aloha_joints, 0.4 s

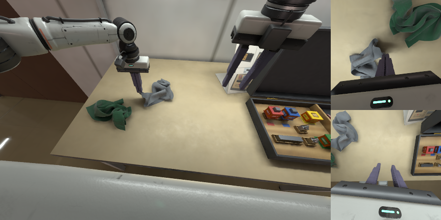R joints 115 41 -92 101 -69 100 -109, 430 -180 1038, 0 0 -100, -17 -99 0, 40. L joints 99 31 -106 79 100 -81 -130, 542 181 870, 0 0 -100, -5 100 0, 2. Torso joints 310. Base. Head 6 54. Camera 142 7 1269, 58 6 -81, 10 -100 0
[1.729, 0.535, -1.843, 1.382, 1.742, -1.412, -2.274, 0.01, 2.001, 0.719, -1.607, 1.766, -1.201, 1.746, -1.894, 0.31, 0.310, 0.000, 0.000, 0.000, 0.100, 0.950]

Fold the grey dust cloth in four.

[1.837, 0.495, -1.805, 1.350, 1.823, -1.529, -2.268, 0.00, 2.003, 0.718, -1.605, 1.764, -1.199, 1.749, -1.895, 0.31, 0.308, 0.000, 0.000, 0.000, 0.101, 0.949]
